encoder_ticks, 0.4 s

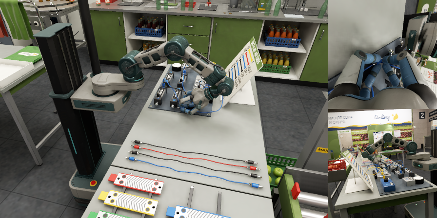R joints -5 17 57 72 2 103 -137, 498 -41 882, -77 17 -62, -28 78 56, 13, tips 0 -19 155, 13 0 153, 0 13 152, -17 0 154. Torso joints 568. Base. Camera 572 -1043 1584, -14 80 -59, 99 17 -1
1988,2239,2692,2869,2075,3221,487,13,0,-19,155,13,0,153,0,13,152,-17,0,154,568,0,0,2048

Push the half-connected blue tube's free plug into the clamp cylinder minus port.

1991,2236,2672,2861,2070,3250,492,0,0,-14,153,10,0,152,0,10,152,-9,0,151,568,0,0,2048
